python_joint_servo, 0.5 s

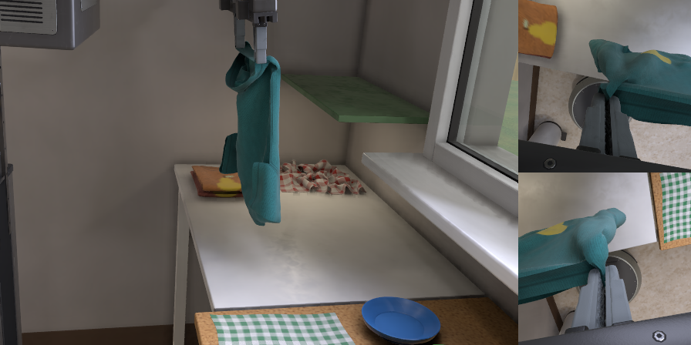R joints 116 10 -108 110 -69 14 4, 480 -65 1213, 10 1 -99, 9 -100 0, 5. L joints 119 22 -110 122 -70 13 14, 458 152 1213, 10 1 -100, 9 -100 0, 3. Torso joints 916. Base. Camera 316 -1285 1386, 14 94 -32, 99 -12 8
right.servo_j([2.032, 0.170, -1.881, 1.919, -1.206, 0.248, 0.076])
right.gripper.move(0.005)
left.servo_j([2.074, 0.379, -1.925, 2.129, -1.215, 0.219, 0.238])
left.gripper.move(0.003)
torso.move(0.916)
base.move(0.000, 0.000, 0.000)

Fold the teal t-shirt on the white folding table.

right.servo_j([2.023, 0.168, -1.885, 1.925, -1.204, 0.231, 0.088])
right.gripper.move(0.003)
left.servo_j([2.063, 0.375, -1.934, 2.132, -1.209, 0.203, 0.242])
torso.move(0.936)
